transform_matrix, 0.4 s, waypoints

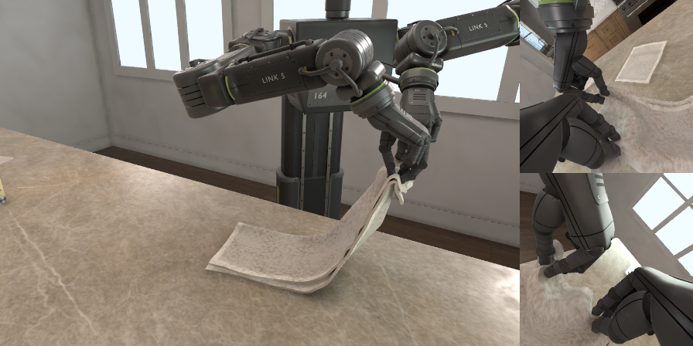R 579 -98 1160, 0 0 -100, 49 87 0, 2, tips 12 27 105, 21 40 105, 5 43 105, -8 36 47, -18 35 43. L 509 -48 1160, 0 0 -100, -90 43 0, 0, tips 13 -30 104, 21 -42 105, 5 -41 105, -9 -36 47, -18 -35 43. Camera 1088 -430 1404, -90 19 -39, 21 98 -1
right matrix: -0.871 0.491 -0.004 0.579 0.491 0.871 -0.002 -0.098 0.002 -0.003 -1.000 1.160; gripper: 0.002; thumb: 0.012 0.027 0.105; index: 0.021 0.040 0.105; middle: 0.005 0.043 0.105; ring: -0.008 0.036 0.047; little: -0.018 0.035 0.043
left matrix: -0.429 -0.904 -0.003 0.509 -0.904 0.429 -0.004 -0.048 0.005 0.001 -1.000 1.160; gripper: 0.000; thumb: 0.013 -0.030 0.104; index: 0.021 -0.042 0.105; middle: 0.005 -0.041 0.105; ring: -0.009 -0.036 0.047; little: -0.018 -0.035 0.043

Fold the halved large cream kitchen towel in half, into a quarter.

right matrix: -0.892 0.453 0.005 0.587 0.453 0.892 0.003 -0.084 -0.003 0.005 -1.000 1.179; gripper: 0.000; thumb: 0.020 0.072 0.075; index: 0.012 0.020 0.092; middle: 0.002 0.021 0.090; little: -0.018 0.034 0.044
left matrix: -0.469 -0.883 -0.003 0.519 -0.883 0.469 -0.002 -0.035 0.003 0.002 -1.000 1.179; thumb: 0.020 -0.073 0.075; index: 0.013 -0.020 0.092; middle: 0.002 -0.021 0.090
